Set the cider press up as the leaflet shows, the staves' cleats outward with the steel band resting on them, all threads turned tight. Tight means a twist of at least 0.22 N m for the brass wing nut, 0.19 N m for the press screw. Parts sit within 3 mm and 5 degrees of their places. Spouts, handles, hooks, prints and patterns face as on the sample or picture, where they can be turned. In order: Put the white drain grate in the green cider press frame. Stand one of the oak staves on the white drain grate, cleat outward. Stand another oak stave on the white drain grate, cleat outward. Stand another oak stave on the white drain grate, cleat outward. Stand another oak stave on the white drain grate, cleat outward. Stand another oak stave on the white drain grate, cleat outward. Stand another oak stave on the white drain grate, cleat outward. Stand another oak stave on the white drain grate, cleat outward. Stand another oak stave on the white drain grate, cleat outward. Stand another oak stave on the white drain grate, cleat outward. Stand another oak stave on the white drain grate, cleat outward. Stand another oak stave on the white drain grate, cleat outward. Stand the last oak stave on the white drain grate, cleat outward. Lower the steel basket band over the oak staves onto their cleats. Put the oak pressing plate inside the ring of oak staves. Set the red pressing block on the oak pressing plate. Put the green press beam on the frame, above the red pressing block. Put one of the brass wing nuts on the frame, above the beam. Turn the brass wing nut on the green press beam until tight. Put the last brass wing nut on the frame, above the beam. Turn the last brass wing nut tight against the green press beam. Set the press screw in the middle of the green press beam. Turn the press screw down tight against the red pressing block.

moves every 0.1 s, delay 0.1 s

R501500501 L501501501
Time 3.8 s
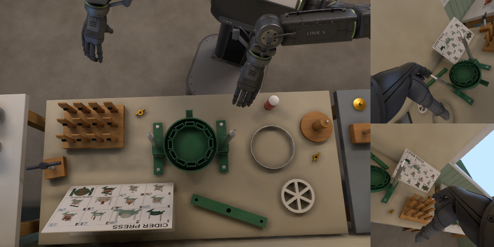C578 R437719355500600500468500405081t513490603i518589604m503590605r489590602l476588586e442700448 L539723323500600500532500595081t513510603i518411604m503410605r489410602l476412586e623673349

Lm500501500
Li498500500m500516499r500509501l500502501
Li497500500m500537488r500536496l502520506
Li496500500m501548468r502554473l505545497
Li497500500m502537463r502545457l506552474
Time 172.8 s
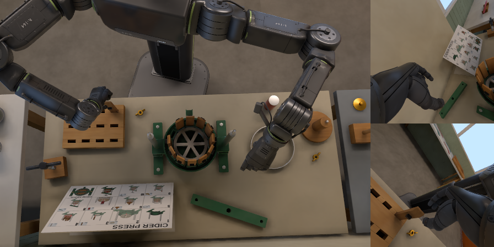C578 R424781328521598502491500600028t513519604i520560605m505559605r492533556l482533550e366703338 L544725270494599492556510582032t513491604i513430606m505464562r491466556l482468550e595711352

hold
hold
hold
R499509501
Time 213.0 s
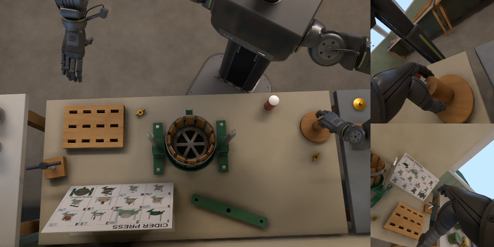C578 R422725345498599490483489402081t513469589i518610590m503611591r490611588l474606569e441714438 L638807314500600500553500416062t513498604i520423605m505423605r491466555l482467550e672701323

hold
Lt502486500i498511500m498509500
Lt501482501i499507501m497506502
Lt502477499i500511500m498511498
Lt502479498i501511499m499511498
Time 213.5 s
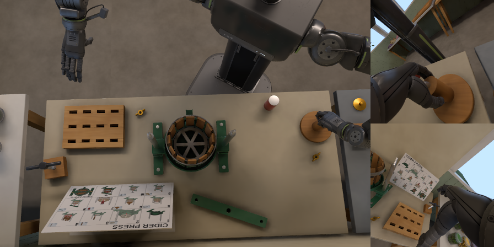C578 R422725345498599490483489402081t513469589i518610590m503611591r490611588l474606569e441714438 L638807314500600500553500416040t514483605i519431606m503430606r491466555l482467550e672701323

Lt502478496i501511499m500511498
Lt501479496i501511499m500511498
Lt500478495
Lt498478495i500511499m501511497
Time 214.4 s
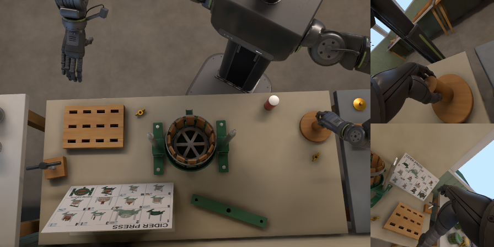C578 R422725345498599490483489402081t513469589i518610590m503611591r490611588l474606569e441714438 L638807314500600500554500416036t513480606i522433606m502431605r491466555l482467550e672701323

L499478499
L492469496500499500500
L482465492500497500500
L466461483500494500500
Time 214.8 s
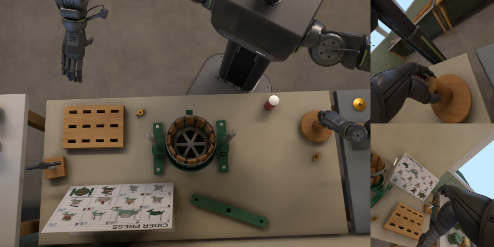C578 R422725345498599490483489402081t513469589i518610590m503611591r490611588l474606569e441714438 L637800313500600500554500416036t511481606i522434606m502431605r491466555l482467550e672697328

L452458475500492500500
L441457468500491500500
L435458466500491501500
L431459464500491501500
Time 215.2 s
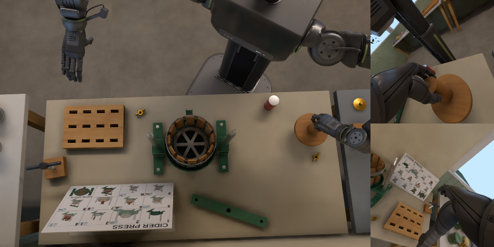C578 R422725345498599490483489402081t513469589i518610590m503611591r490611588l474606569e441714438 L622786304501600500561499421036t511481606i522434606m502431605r491466555l482467550e672698325

L429461464500491501500
L428462463500490501500
L428463463500490501500
L428463462500492501500
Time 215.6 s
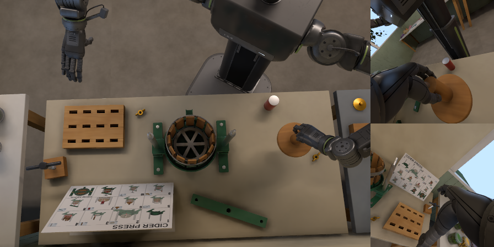C578 R422725344498599490483490402081t513469589i518610590m503611591r490611588l474606569e441714438 L599773292501600500569499427036t511481606i522434606m502431605r491466555l482467550e667705312

L427463463500494501500
L426463464e453521443
L424464465e444514443
L423464468
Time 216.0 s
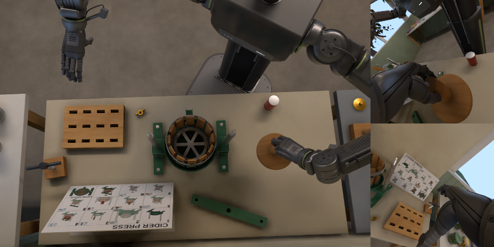C578 R422725344498599490483490402081t513469589i518610590m503611591r490611588l474606569e441714438 L576762279501600500573500432036t511481606i522434606m502431605r491466555l482467550e653713293

L422464471e432496450
L421464476e429482456
Re500499500 L420464481e427468464
L419466490e425464471
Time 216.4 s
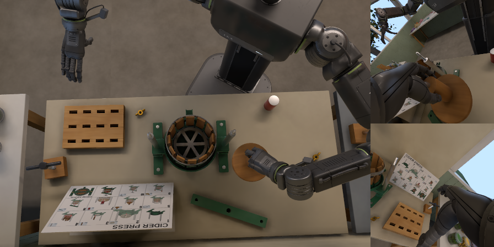C578 R422725344498599490483490402081t513469589i518610590m503611591r490611588l474606569e441714438 L551750270501600501573500432036t511481606i522434606m502431605r491466555l482467550e631710278

L419468500e426468479
L426474516e436475487
L433481532
L441489548
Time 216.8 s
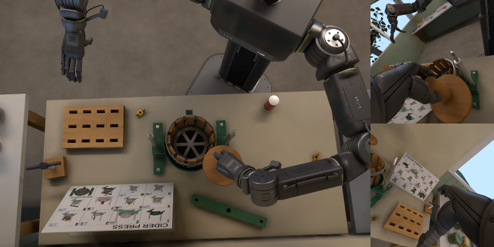C578 R421725344498599490483490402081t513469589i518610590m503611591r490611588l474606569e441714438 L526740270501600500573500432036t511481606i522434606m502431605r491466555l482467550e609701272

L447495557
L456503555
L466510545
L479519529
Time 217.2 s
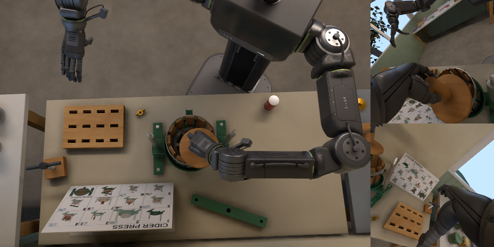C578 R422725345498599490483490402081t513469589i518610590m503611591r490611588l474606569e441714438 L508739286501600500573499432036t511481606i522434606m502431605r491466555l482467550e596700271

L489523516
L497518507
L500510503
L501504501
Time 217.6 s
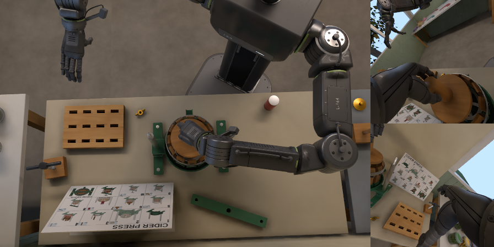C578 R422725344498599490483490402081t513469589i518610590m503611591r490611588l474606569e441714438 L504745292501600500574499432036t511481606i522434606m502431605r491466555l482467550e593702271

hold
hold
hold
hold
